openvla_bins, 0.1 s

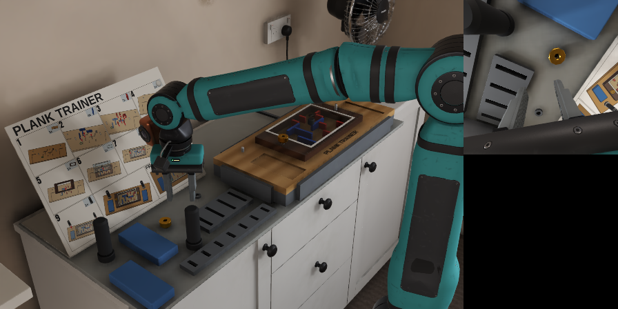R -115 91 1272, 3 86 51, -100 0 6, 40. Camera 792, -3 -86 -50

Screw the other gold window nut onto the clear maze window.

121 136 125 128 124 124 93
